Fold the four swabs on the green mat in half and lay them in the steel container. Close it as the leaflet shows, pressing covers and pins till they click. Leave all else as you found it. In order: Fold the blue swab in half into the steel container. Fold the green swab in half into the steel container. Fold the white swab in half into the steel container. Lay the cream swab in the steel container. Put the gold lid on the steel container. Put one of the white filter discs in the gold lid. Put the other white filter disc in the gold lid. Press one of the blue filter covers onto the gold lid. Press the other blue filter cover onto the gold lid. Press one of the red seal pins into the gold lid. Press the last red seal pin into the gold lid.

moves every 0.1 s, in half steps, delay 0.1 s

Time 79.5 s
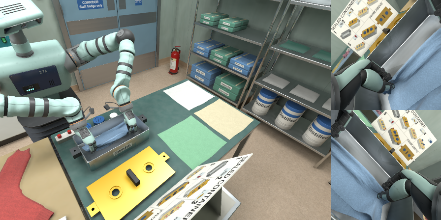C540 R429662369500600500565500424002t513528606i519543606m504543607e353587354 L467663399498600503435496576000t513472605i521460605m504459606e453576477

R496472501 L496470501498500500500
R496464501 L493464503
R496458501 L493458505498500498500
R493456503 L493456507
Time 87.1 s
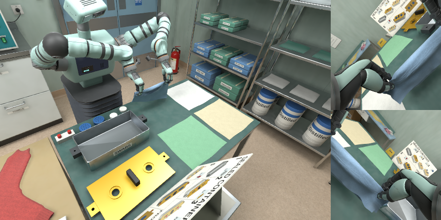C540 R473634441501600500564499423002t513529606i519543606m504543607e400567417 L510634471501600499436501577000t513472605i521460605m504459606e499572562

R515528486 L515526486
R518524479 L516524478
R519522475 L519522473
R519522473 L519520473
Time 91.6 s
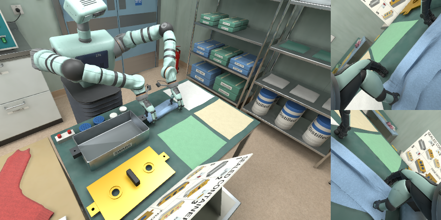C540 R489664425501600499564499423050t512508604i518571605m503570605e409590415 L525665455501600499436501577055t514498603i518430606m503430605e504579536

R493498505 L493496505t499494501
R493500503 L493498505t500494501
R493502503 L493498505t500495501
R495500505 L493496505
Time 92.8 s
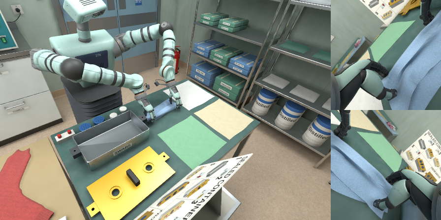C540 R487664427501600500564499423047t513511605i518571605m503570605e409589415 L523665458500600500436500577045t512488604i518430606m503430605e504579538

Lt502507500
R498502502500500500500t500495500
R498502502502500500500 Lt502508501
R496504501502500502500t500495500 Lt502508501
R496502501502500502500t501494499 Lt503509501
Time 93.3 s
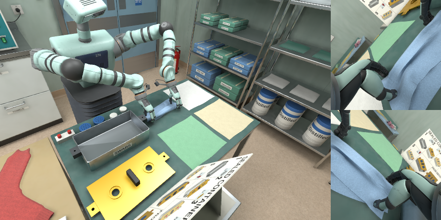C540 R487664427500600501564501423048t512510605i518571605m503570605e409590415 L523665458500600500436500577046t512488604i518430606m503430605e504579538

R498502502502500502500
Lt503510500
Lt503511500
Ri500499501m500501501
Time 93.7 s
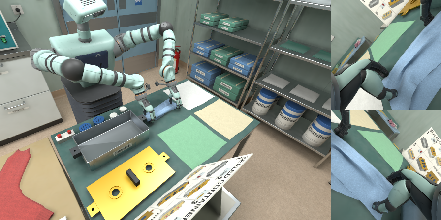C540 R486665427498600502564502423053t513505604i518571605m503570605e410590415 L523665458500600500436500577046t512488605i518430606m503430605e504579538

Rt500502501 Lt503512500
Rt500503501 Lt503513500
Rm501501501 Lt503513499
Rt500499500i500503500m501505501 Lt503516499i500498500m500498500
R496502501t499492500i499510500m501512500 L495504505t503522497i500492500m500492500
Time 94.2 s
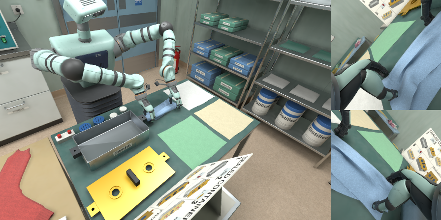C540 R486665428499600501564502423052t513506605i518571606m503570605e410590415 L523664458500600500436501577048t513490605i518430606m503430605e504579538

R495502503t499484499i499518499m501520500 L493504507t503528495i500487500m500487500
R495502503t500480497i499523496m501527498 L493504507t503532491i500484499m500483500
R495502503t500488498i500516496m500526497 L495504505t502524490i500488498
R493502503t501496499i501503499m500521496 L495502503t500513493m500488500
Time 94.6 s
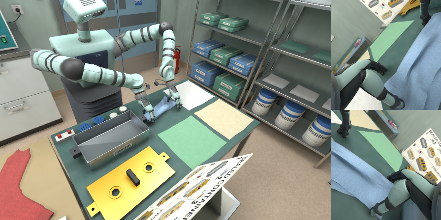C540 R486665428499600501564502423080t512493604i517587605m504582606e410590416 L522665459500600499436501577081t516514602i518417606m503420605e504579538

R495500503t500501500i501497501m500509497 L495504503t497494503m500489499
R495500503m499494502 L495504503t498486507m500489499
R493500505i500498501m499489503 L495504505t499486507m500490499
R493500505m499489503 L495502505t499490504
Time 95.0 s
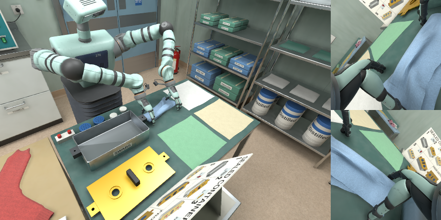C540 R485665429499600502564502423081t513489603i518590604m504601602e409590415 L521665460501600499436502577081t514520599i518411604m503411605e505579539

R493502505m500489502 L495504505t498491503
R493504505502500500500m500489502 L495504505t498491503m500503500
R493502507m500488502 L495504505t498490503m500505500
R493504507m500487502 L497504506m500506501
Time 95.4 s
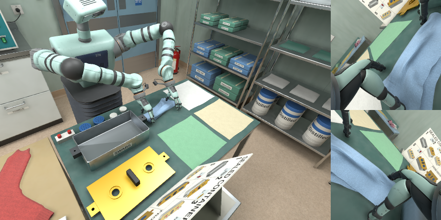C540 R484665430499600501564501423081t513490603i518590604m503596603e409589415 L520665460500600500436500577081t513515602i518411604m503405604e505579540

R495504507m500487502 L497504506t499491503m500505501
R495504505m500487503 Lm500504501
Rm500487503 Lt499492502m500504501
Rm500486503 L499506504
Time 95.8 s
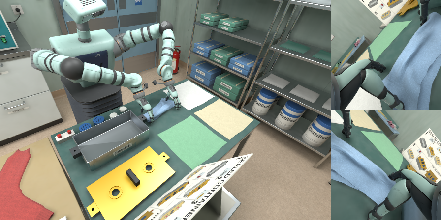C540 R484665431500600501564501423081t513490603i518590604m503593604e409589416 L520665461500600500436500577081t513511603i518411604m503409605e505579540

Lm500503501
Rm501485503
hold
Lm500504501
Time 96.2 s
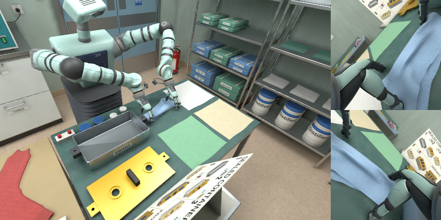C540 R484665431500600501564500423081t513490603i518589604m503591605e409589416 L519665461500600500436500577081t513510603i518411604m503410605e505579541

Rm500486502
Lt499493502
hold
Lt499492502
Rm501487502
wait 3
Lm500504500
hold
Lt499492502
Lm500502500
hold
hold
Lt500492501m500501500
Lt499493501m500500501
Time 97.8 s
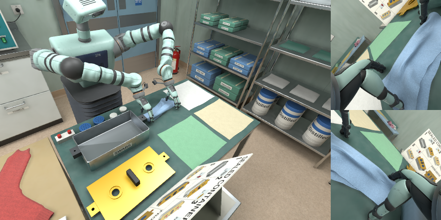C540 R484665431500600501564500423081t513490603i518589604m504590605e409589416 L519665461500600500436500577081t513510603i518411604m503412605e504579541

hold
L502506500t499494501m500500501
Lt499496500
Lt499497500
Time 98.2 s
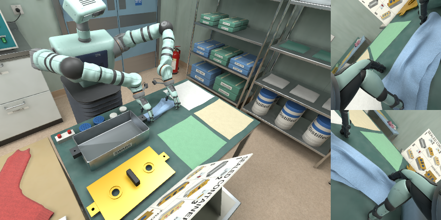C540 R484665431500600501564500423081t513490603i518589604m504589605e409589416 L519665462500600500436500577081t513509603i518411604m504412606e505579541

Rm500488502 Lm500499500
Rm500489502
hold
Rm501491501
Rm501492501 Lm500498500
hold
Rm501493501
Lm499497499
Rm501494501
hold
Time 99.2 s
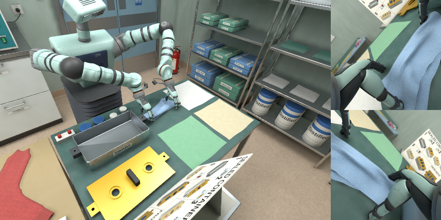C540 R484665431500600501564500423081t513490603i518589604m503587606e409589416 L519665462500600499436501577081t513510603i518411604m504412605e505579541

Lm500498500
Rm501495501
hold
Rm501496501
R500498500500500500500m501496502
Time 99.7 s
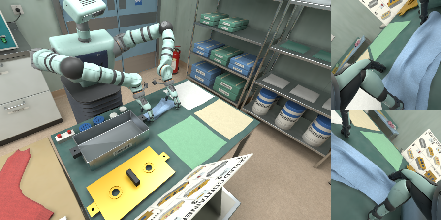C540 R484665431500600501564500423081t513490603i518589604m503588605e409589416 L519665461500600500436500577081t513510603i518411604m503410605e505579541

R500498500500498500500
R500498498502496502500m500499501 Lm500499501
R500492498502494500500m500501500
R503486494500492498500m500503499
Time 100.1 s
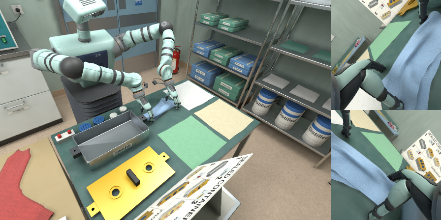C540 R484664431500600500565500424081t513490603i518589604m504585607e409588416 L519665461500600500436500577081t513510603i518411604m503410605e505579541

R506484489497486495500m500504499
R509488485495478495500 Lm500499500
R509492483497472495500m500502499
R511496484497472495500
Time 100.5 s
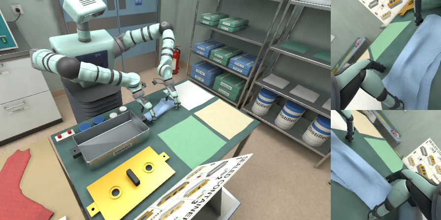C540 R486662428503600498575496434081t513490603i518589604m504589606e407587413 L519665461500600499436501577081t513510603i518411604m503410606e505579541

R508500487497478495500
R506504491499486496500
R503506496498492498500 Lm501500500
R500508500
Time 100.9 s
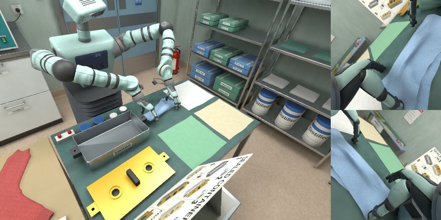C540 R488662426506600496583493445081t513490603i518589604m504589605e404589410 L519665461500600499436501577081t513510603i518411604m503410605e505579541

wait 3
Lt498496500
hold
R500500498
Lt498496501
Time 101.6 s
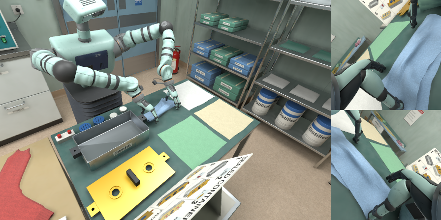C540 R488663426507600496584492446081t513490603i518589604m504589605e404589410 L519665461500600499436501577081t513510602i518411604m504410605e505579541

hold
Lt498495501
Lt498495501
hold
Lm499500500
R500500500
hold
R498500500 Lm500501500
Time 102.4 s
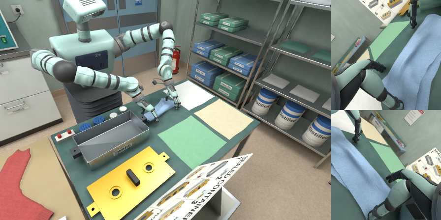C540 R488664426507600496584492446081t513490603i518589604m504589605e404590410 L519665461500600499436501577081t513510602i518411604m503410605e505579541

R498500500
R500500500
R500500500
hold
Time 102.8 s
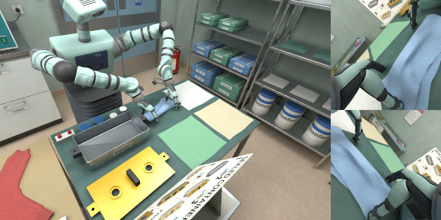C540 R488664426507600496584492446081t513490603i518589604m504589605e405590410 L519665461500600500436500577081t513510602i518411604m503410605e505579541

R498500500
Lm501501501
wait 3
R497500504
R495500507
R492500509t501500500
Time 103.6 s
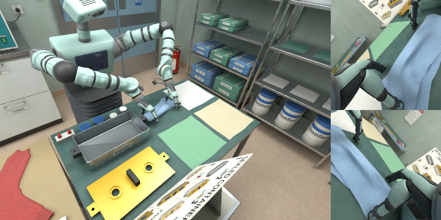C540 R488664426506600496584492446081t512490603i518589604m504589605e405590410 L519665461500600499436501577081t513510602i518411604m504410605e505579541

R490500508t501499499
R490500508
R492502511t501498499
R492502511t502499499
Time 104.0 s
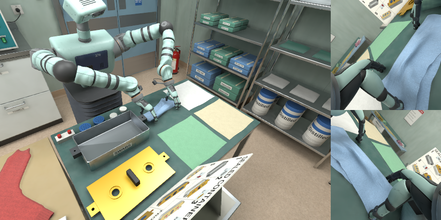C540 R486664428506600496584492446081t512491603i518589604m504589605e404589410 L519665461500600499436501577081t513510602i518411604m504410605e505579541

R492500511t503499500
R492500509t503499500
R492500509t502501500 Lm500502501
R492500509t501500500
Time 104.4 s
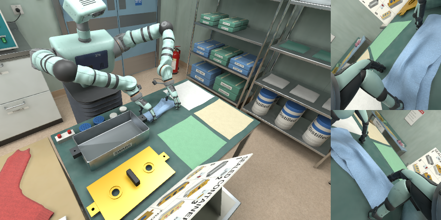C540 R485665430506600496584493446081t514491603i518589604m504589605e405589410 L519665461500600499436501577081t513510602i518411604m504410605e505579541

R492502511t501499500
R492502511t501499500
R492502511t502499500
Rt502499500
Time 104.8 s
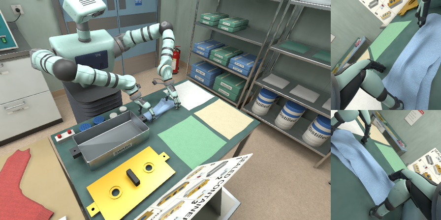C540 R483664432506600496584493446081t513495603i518589604m504589605e405588410 L519665461500600499436501577081t513510602i518411604m503410605e505579541

Rt503498500
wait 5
Lm500502500
hold
hold
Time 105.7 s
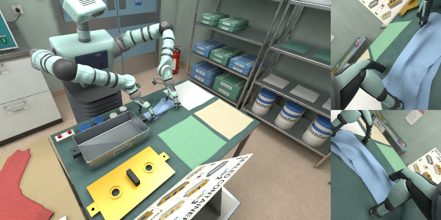C540 R483664433506600497584493446081t514496604i518589604m504589605e405588410 L519665461500600499436501577081t513510602i518411604m503410605e505579541

hold
hold
Lt499496501
hold
Lm501502501
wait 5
R498494500500500500500
R498490500
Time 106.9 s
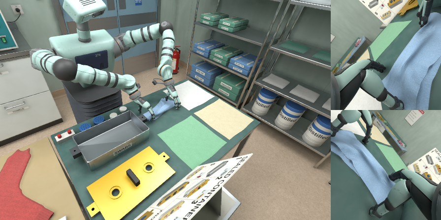C540 R483664433506600497584493446081t514496604i518589604m504589605e405588410 L520665461500600499436501577081t513510603i518411604m504410605e505579541

R500482500t499496500
R500474500t498495500
R496470501
R493468505500502498500
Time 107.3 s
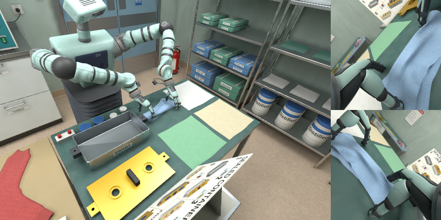C540 R482661433506600497584493446081t514492604i518589604m504589605e404586410 L520665461500600499436501577081t513510603i518411604m504410605e505579541

R486476512506510501500t499499500
R478486519510520504500 Lm500501500
R476492522511524504500
R472496523511524504500
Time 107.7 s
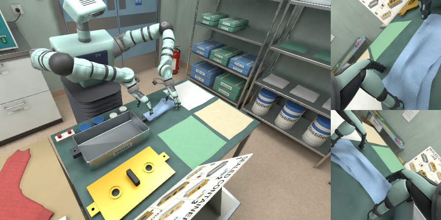C540 R480656435505600500579496439081t513490603i518589604m504589605e403582411 L520665461500600499436501577081t513510603i518411604m504410605e505579541

R472498523511522504500
R474500522511522504500
R481510517508516503500
R486518512506510503500
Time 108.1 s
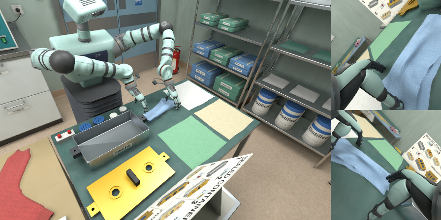C540 R474656441503600508567504426081t513489603i518589604m504589605e403580412 L520665461500600500436500577081t513510603i518411604m504410605e505579541

R493522505
R498524502 Lt498496500m500502501
R498520500
R498512500
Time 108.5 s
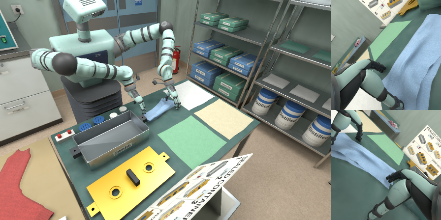C540 R472661443502599510564507423081t513489603i518589604m504589605e405583412 L520665461500600500436500577081t513510603i518411604m503410605e505579541

hold
R500500500 Lt498496501
Lm500502501
hold
hold
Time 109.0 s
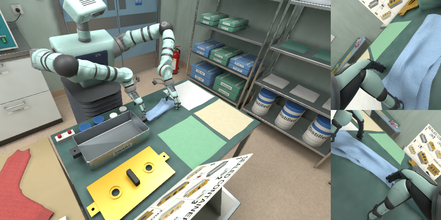C540 R472663443502599510564506423081t513489603i518589604m504589605e405584412 L520665461501600499436501577081t513510602i518411604m503411605e505579541

R498500500
R498502500
R500504500
R500504500
hold
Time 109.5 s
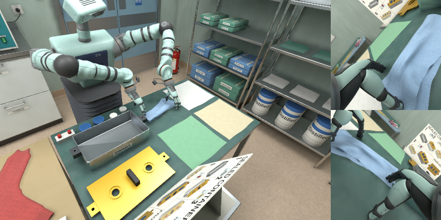C540 R472664443503599510564506423081t513489603i518589604m503589605e406585412 L519665461500600499436501577081t513510602i518411604m503410606e505579541

hold
Rm500500501 Lt499496500
R498504500
hold
Lt499496501m500502500
Lt499497501m500502500
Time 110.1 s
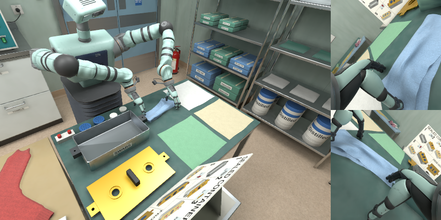C540 R472664443503599509564505423081t513489603i518589604m504590605e406585412 L519665462501600499436501577081t513509602i518411604m503410606e505579541

hold
Lt499496501
hold
hold
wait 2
